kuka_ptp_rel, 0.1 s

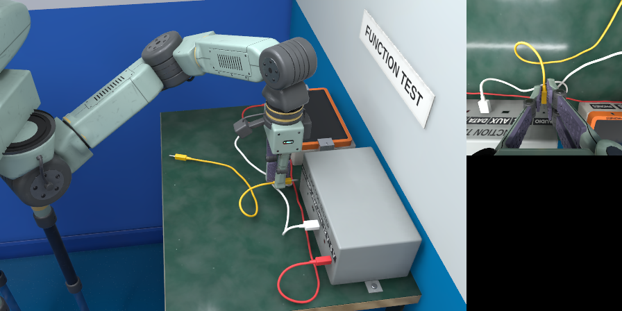R joints -50 109 68 91 69 110 118, 714 9 60, 0 0 -100, -24 97 0, 9. Torso joints 620. Base. Camera 698 -650 685, -8 75 -66, 99 10 0

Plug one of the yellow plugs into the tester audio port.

PTP_REL {A1 0.21, A2 0.02, A3 0.14, A4 -0.56, A5 0.20, A6 0.05, A7 0.40}
GRIP(0.0)
